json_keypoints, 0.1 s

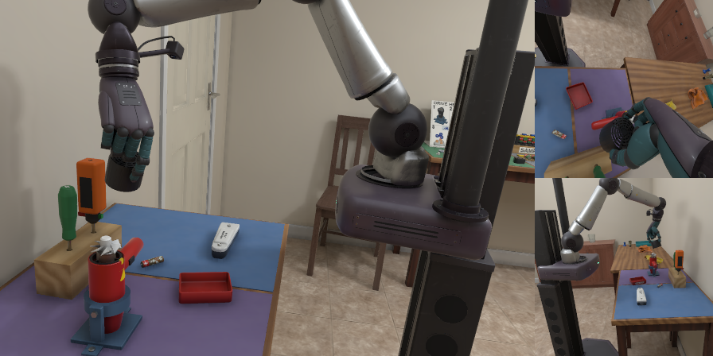R 491 311 267, 32 -18 -93, -76 54 -37, 36, tips 15 12 125, 16 81 125, 6 45 62, -10 43 56, -22 42 51. Base. Camera 96 907 463, 24 -93 -29, -96 -27 9
{"arm": {"points": [452.5, 333.0, 378.6, 512.7, 295.9, 277.6, 470.1, 326.3, 256.8], "thumb": [15.0, 11.6, 124.6], "index": [15.5, 80.8, 125.3], "middle": [6.2, 44.9, 62.5], "ring": [-10.5, 42.6, 55.8], "little": [-22.1, 42.0, 50.8]}, "base": [0.0, 0.0, 0.000]}

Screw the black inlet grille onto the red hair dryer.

{"arm": {"points": [467.1, 372.8, 375.1, 498.6, 359.2, 258.3, 461.2, 375.2, 253.5], "thumb": [15.8, 27.2, 122.3], "index": [16.8, 64.9, 123.2], "middle": [6.3, 44.7, 62.9], "ring": [-10.7, 42.8, 55.5], "little": [-21.7, 42.0, 50.8]}, "base": [0.0, -0.1, 0.000]}
